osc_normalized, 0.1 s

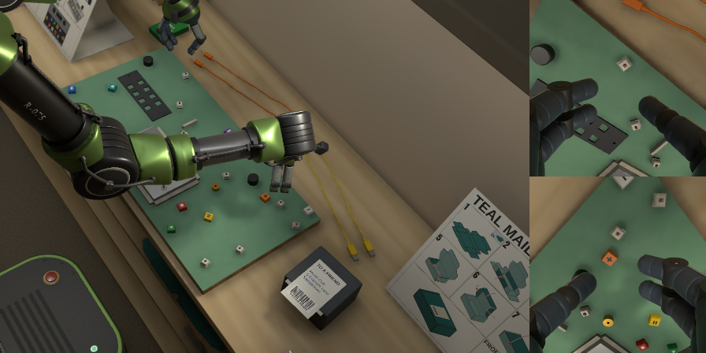R 589 -292 131, 0 0 -100, -62 -79 0, 33, tips 0 -26 146, 12 24 147, -12 24 147. L 627 153 132, 0 0 -100, 54 -84 0, 33, tips 0 26 146, 12 -24 147, -12 -24 147. Base. Camera -6 -851 1215, 42 42 -80, 80 -60 10

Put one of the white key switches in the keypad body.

[0.000, 0.001, -0.011, 0.000, 0.000, 0.000, 0.48, 0.000, 0.000, 0.000, 0.000, 0.000, 0.000, 0.000, 0.000, 0.000, 0.000, 0.002, -0.016, 0.000, 0.000, 0.000, 0.47, 0.000, 0.000, 0.000, 0.000, 0.000, 0.000, 0.000, 0.000, 0.000, 0.000, 0.000, 0.000]
